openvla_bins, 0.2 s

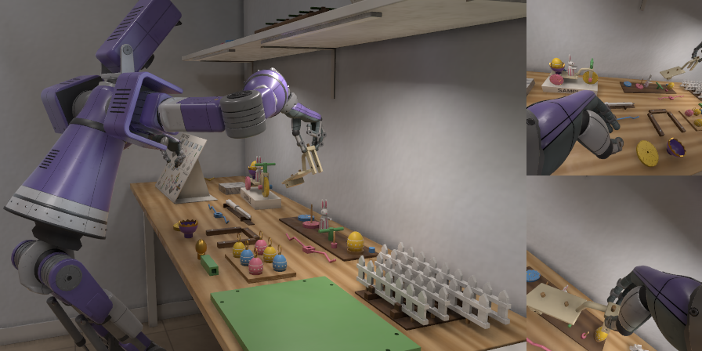R 134 -83 1465, 14 97 18, 91 -20 37, 21, tips 13 29 124, 24 64 125, 5 65 125, -10 43 56. L -340 -56 1873, 15 82 -56, -92 -9 -38, 15, tips 16 -33 123, 21 -62 124, 4 -65 125, -12 -68 122. Base. Camera 476, 0 -99 -17

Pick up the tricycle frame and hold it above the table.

119 128 154 122 100 124 16 128 128 128 128 128 128 128 128 128 128 128 128 155 128 128 108 116 143 69 127 133 129 128 125 129 128 127 129 128 128 128 128 128 128
